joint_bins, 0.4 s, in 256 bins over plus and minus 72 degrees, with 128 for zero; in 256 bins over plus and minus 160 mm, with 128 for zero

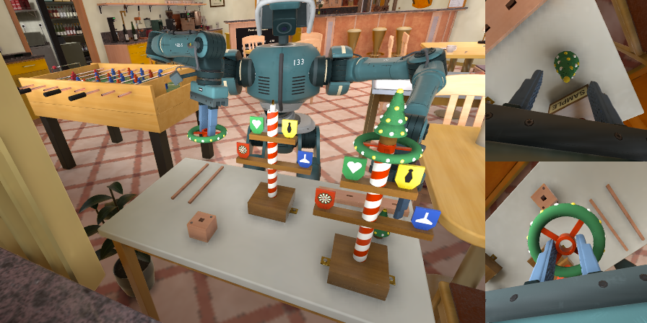R joints 120 32 -106 88 105 -92 -88, 513 -172 279, 13 -11 -98, -63 -77 0, 30. L joints 105 39 -121 72 -71 74 -32, 562 298 108, 0 0 -100, 86 52 -1, 65. Torso joints 281. Base. Camera 1142 64 550, -85 -19 -49, -19 98 -5

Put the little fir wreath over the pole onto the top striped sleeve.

137 109 136 113 139 116 139 46 128 128 128 128 128 128 128 151 129 128 128 128
